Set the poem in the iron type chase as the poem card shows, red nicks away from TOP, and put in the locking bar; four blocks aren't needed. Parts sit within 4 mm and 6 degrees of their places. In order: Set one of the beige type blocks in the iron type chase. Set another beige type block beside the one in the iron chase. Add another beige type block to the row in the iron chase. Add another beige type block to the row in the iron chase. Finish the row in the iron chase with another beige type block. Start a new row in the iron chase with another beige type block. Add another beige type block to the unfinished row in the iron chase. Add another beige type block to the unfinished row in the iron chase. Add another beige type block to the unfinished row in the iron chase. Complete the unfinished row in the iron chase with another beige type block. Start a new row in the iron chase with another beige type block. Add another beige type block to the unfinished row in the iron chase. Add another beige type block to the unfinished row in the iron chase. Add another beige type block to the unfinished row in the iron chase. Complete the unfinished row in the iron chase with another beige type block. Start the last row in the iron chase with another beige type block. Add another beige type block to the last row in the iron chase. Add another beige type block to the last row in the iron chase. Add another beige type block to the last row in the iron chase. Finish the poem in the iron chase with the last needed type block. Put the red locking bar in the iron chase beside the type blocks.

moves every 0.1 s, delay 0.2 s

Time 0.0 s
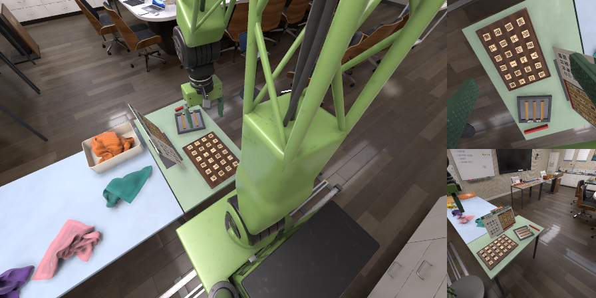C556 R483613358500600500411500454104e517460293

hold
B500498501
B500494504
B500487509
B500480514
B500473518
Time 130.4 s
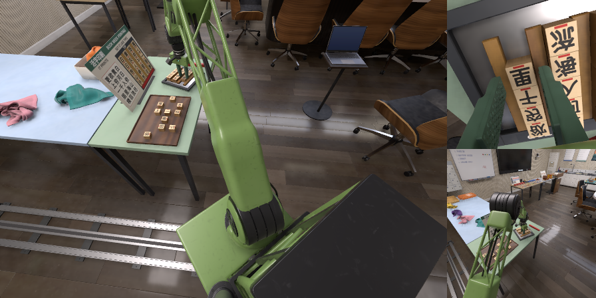C556 R438657494500600500412500547037e472524409

R494491464500514500500
R493496455500515500500
R493497451499516500500
R492497449499516500500
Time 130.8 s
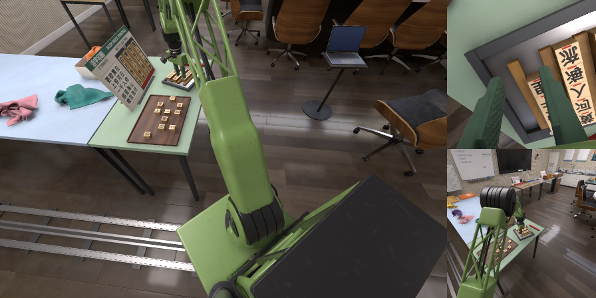C556 R436653477500600501423499564037e471514399

R492498448500515500500
R492499448500515500500
R492499449499515500500
R492500449499515500500
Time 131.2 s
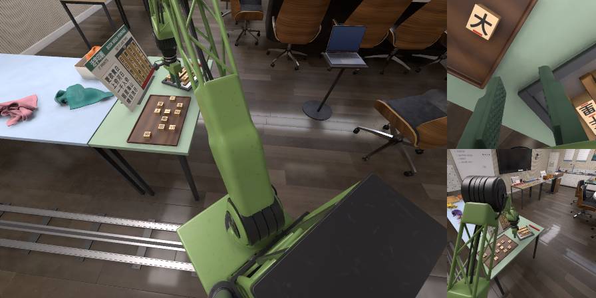C556 R433652458500600501437499578037e469505387

R492500449499515500500
R492500449499516500500
R492501449500516500500
R492502448500515500500
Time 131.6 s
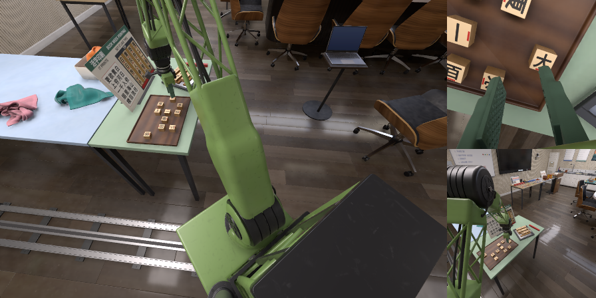C556 R429652434500600500460500592037e466497376

R492502449499515500500
R493503449499515500500
R492503449499515500500
R493504453499515500500
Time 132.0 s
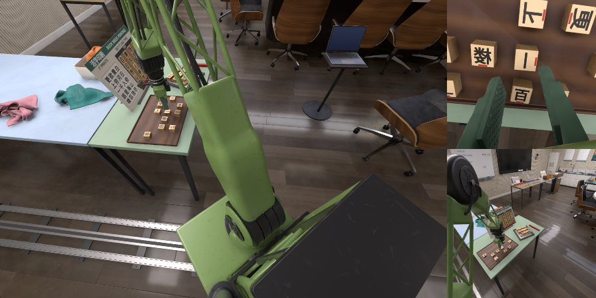C556 R426653414500600501478499598037e462492365

R494506459500515500500
R495507470500513500500
R496507480499509500500
R499506491499505500500
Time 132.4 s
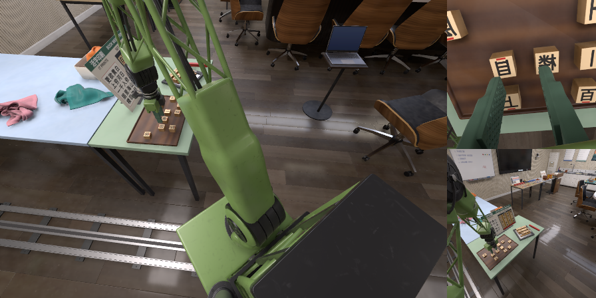C556 R423656397500600501500499600037e458490357

hold
hold
hold
R500509500
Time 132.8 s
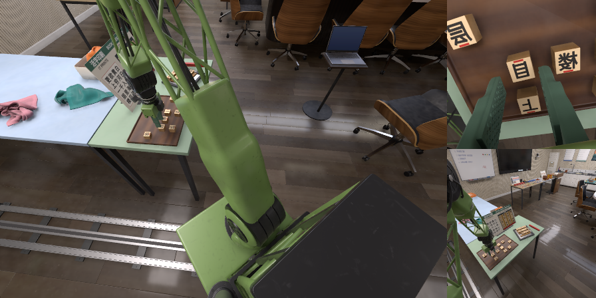C556 R423657395500600500504500600037e456490356

R500517499
R499519499
R500515499
R500511500
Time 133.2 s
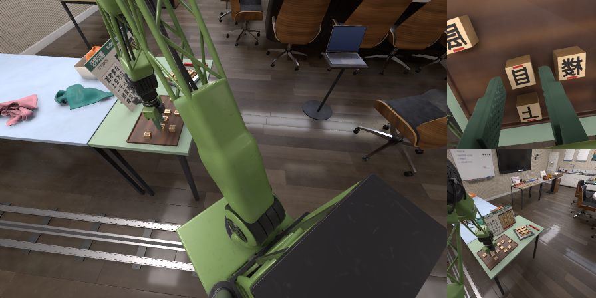C556 R422662394500600500504500600037e453493360

R500507500
R500503500
hold
hold
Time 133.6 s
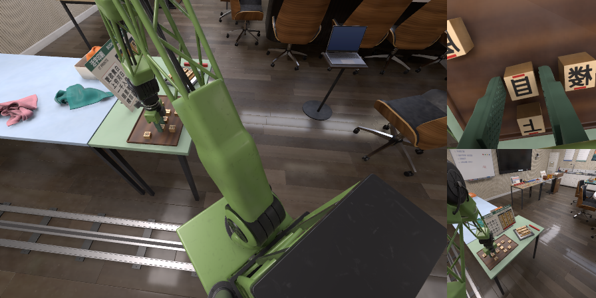C556 R422666394500600500504500600037e451495362

hold
R500500500500500500483
hold
hold
hold
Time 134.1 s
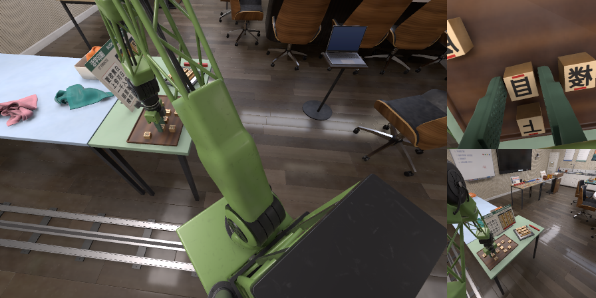C556 R422666394500600500504500600028e451495362

hold
hold
R500494500500500500504
R500484500
R501476503500498500500
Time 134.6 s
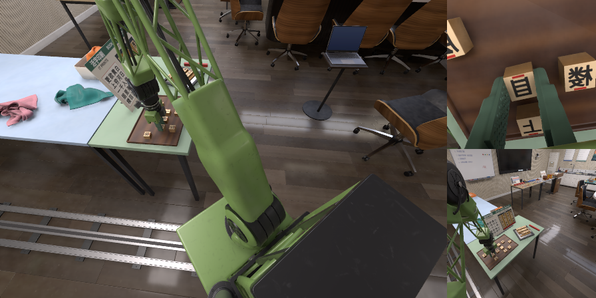C556 R423665394500600500504500600027e452495361

R502474510500494500500
R503479521500490500500
R504488533500486500500
R505495543500484500500
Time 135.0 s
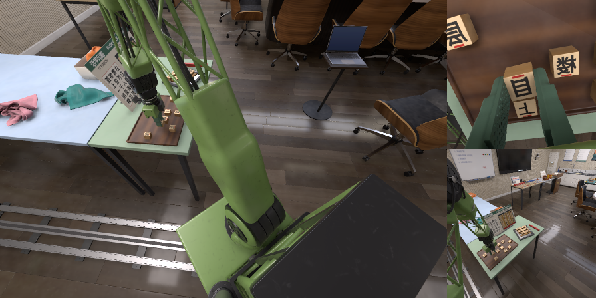C556 R423655399500600500496500600027e458490358

R506497550500483500500
R507497553500483500500
R507498554500483500500
R507498554501483500500
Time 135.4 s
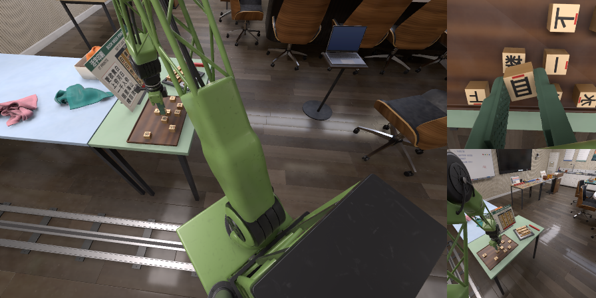C556 R426653419500600499472501596027e462493367

R507499554501482500500
R507500553501482500500
R507500553501483500500
R506501554501483500500
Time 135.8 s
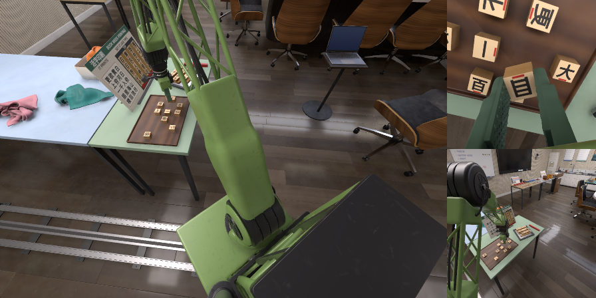C556 R429653439500600499450501587027e466500379

R507502554500483500500
R507503553500483500500
R507503553501483500500
R506504551501483500500
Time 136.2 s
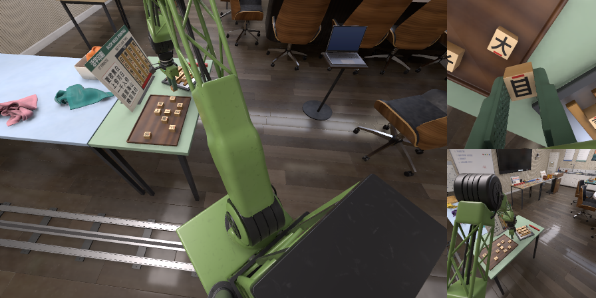C556 R432653462500600499430501571027e468509391

R506505547501483500500
R505506538501485500500
R503508526501488500500
R501508514500493500500
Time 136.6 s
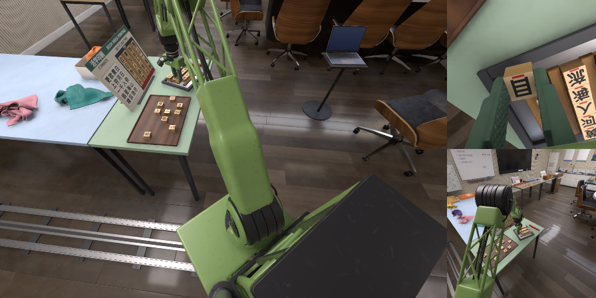C556 R434655483500600500414500552027e470518402

R500504506500497500500
hold
hold
hold
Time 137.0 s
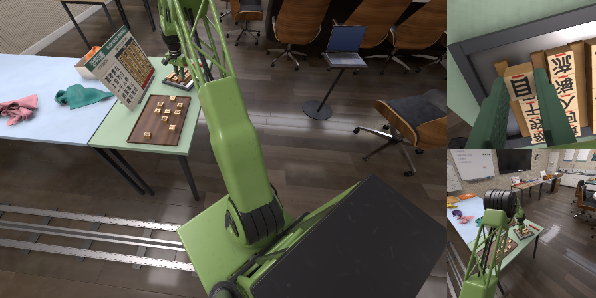C556 R435657488500600500410500543027e470521405

R500504500
R501508500
R501512500
R500512500
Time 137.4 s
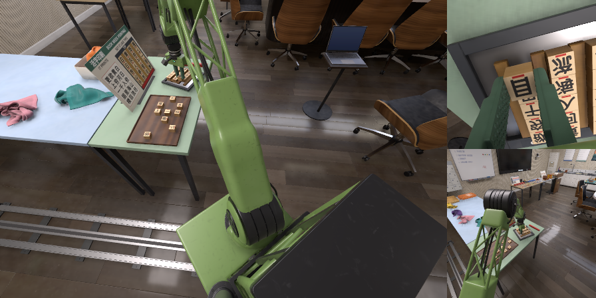C556 R435659488500600500410500544027e470522406

R500511500
R500509500
R500507501
R500505501
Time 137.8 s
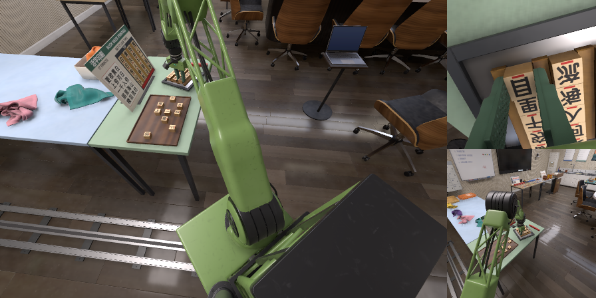C556 R435663488500600500410500544027e469524408

R501503501
R501501501
hold
R500500501
